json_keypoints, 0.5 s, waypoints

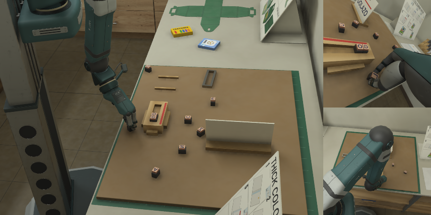R 279 -288 34, 11 5 -99, 42 -91 0, 5, tips 15 31 124, 16 59 126, 7 43 72. Base. Camera 282 -1461 960, 7 80 -59, 99 -13 -6
{"arm": {"points": [265.8, -294.0, 152.7, 273.5, -276.7, 33.5, 284.1, -299.6, 33.5], "thumb": [15.0, 30.9, 124.3], "index": [16.2, 59.1, 125.7], "middle": [6.5, 43.1, 72.3]}, "base": [0.0, 0.0, 0.000]}

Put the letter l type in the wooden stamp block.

{"arm": {"points": [235.0, -293.9, 145.0, 275.6, -277.4, 32.8, 278.3, -299.5, 32.7], "thumb": [15.9, 32.7, 124.5], "index": [16.4, 57.2, 125.2], "middle": [6.5, 43.0, 72.1]}, "base": [0.5, 0.0, -0.001]}
